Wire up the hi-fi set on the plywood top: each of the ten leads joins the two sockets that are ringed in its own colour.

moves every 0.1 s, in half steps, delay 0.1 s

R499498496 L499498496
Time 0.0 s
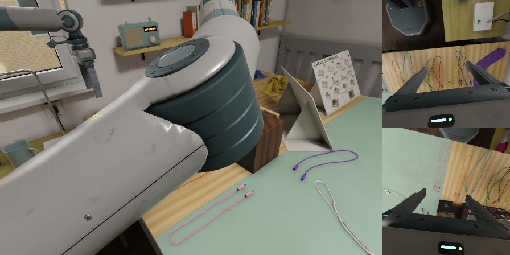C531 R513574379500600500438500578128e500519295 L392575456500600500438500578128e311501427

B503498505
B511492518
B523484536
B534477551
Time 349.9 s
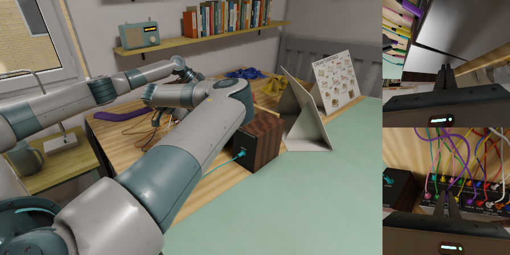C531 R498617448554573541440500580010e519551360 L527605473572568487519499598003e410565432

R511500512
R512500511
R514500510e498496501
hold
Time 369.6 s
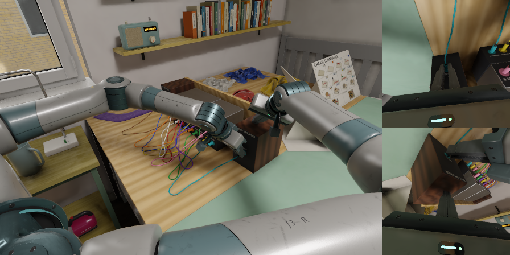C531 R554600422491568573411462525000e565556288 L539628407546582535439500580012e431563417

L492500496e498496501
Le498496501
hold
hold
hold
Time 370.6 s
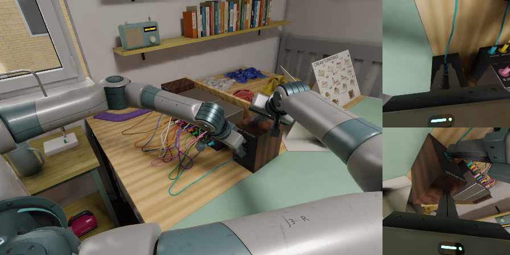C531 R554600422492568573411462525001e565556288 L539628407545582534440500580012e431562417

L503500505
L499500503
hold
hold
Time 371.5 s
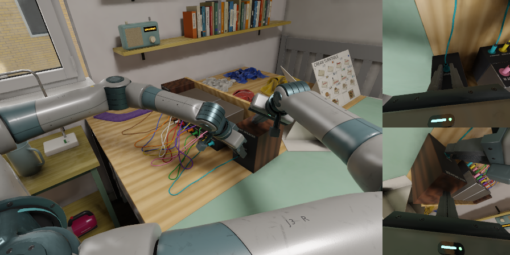C531 R554600422491568573411462525000e565556288 L540628407545582535439500580022e431562417

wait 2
R493534497 L494492499
R493514497 L484476491
R494494484488500501540 L466456489500498500518e481468518
R498472461488502496500e499488503 L440434490e463452532
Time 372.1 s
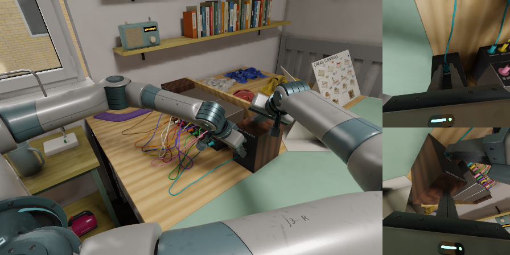C531 R554600422491568573411462525001e565555288 L539627407545582535439500579022e431562417

R502458424487506492500e504466452 L413422500500496500500e443446545
R514464387487510484500e507466421 L392422512500496500500e423448554
R514470366488510482500e507466402 L380426522500494500500e412454556
R513480357485510481500e502478398 L375430533500494500500e404454557
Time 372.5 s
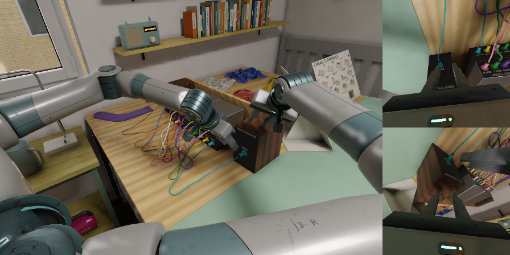C531 R554595412496573568410467530040e565551281 L527615407545582535438500578040e422553424

R513486357484510479500e499484397 L375434536500494500500e402460551
R515488357484510479500 L376436537498494501500e399458546
R515486357484510479500 L384438535498494501500
R516484355485510481500 L393442531499494503500
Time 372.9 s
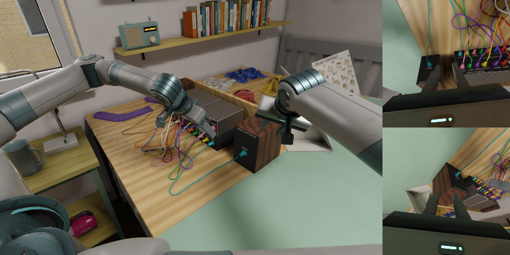C531 R557593391507578563409479537040e565547263 L509605412545582537436500577040e405545433

R514484363485510481500 L415454523501494502500
R513488376486510483500 L439468517
R510490404488508486500 L463484510
R506494433492506491500 L478492507
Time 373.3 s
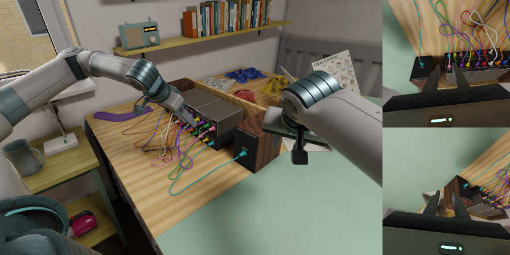C531 R560590367520581556410492543040e563548246 L493596417543582538433500575040e392540438

R502496460494502494500 L489494502
R500496478 L494496502
R499496488
hold
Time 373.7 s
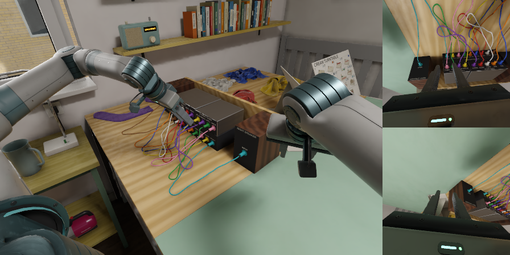C531 R561589356526582551411499546040e561549239 L489594418543582539433500574040e390539439

hold
hold
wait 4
R494498499 L495498496
hold
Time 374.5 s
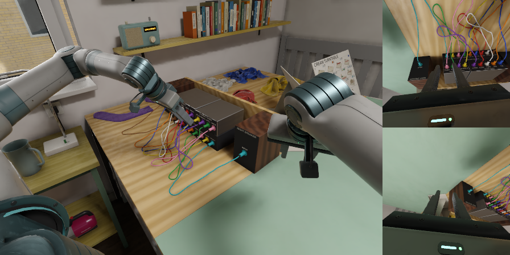C531 R561589355526582551411500546040e561549239 L489594418542582539433500574040e390539439

L495498496
R496498501
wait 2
R497498499
hold
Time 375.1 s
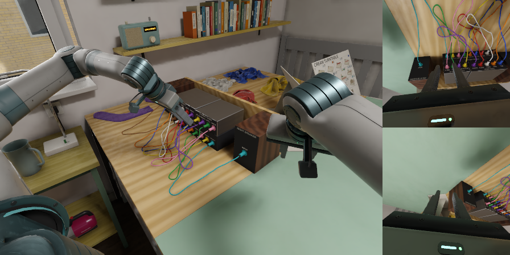C531 R561589355526582551411500546040e561549239 L489594417542582539433500574040e390539439

hold
R497498499500502500500
hold
hold
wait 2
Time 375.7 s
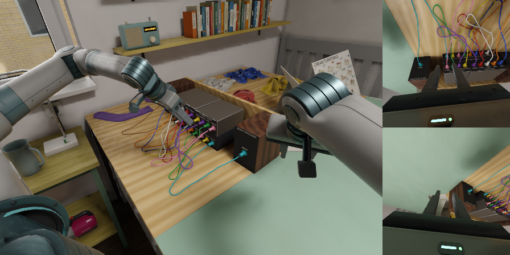C531 R561589355526582551411500547040e561549239 L489594417542582539433500574040e390539439

hold
hold
hold
hold
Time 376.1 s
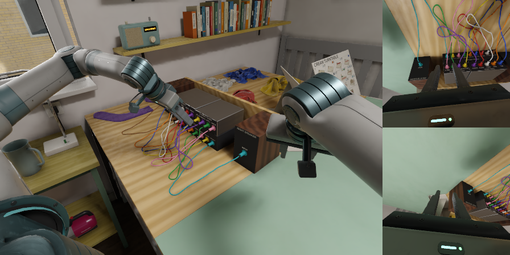C531 R561589355526582551411500547040e561549239 L489594417542582539433500574040e390539439

hold
hold
hold
hold
